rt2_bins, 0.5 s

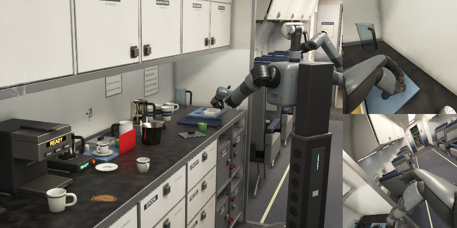R 371 -298 462, 81 43 -40, 46 -89 -2, 96, tips 17 -13 122, 29 106 123, 6 107 125, -18 107 121. L 778 -38 39, 19 -61 -77, -96 -29 -1, 19, tips 17 -29 124, 25 -65 125, 6 -65 124, -14 -43 56. Base. Camera -1722 1887 664, 84 -50 -21, -51 -86 0

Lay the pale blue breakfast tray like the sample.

0 128 128 128 128 128 128 0 128 128 128 128 128 128 128 128 128 128 128 128 128 128 135 128 128 128 179 128 132 128 128 124 128 128 124 128 128 130 134 128 128 128
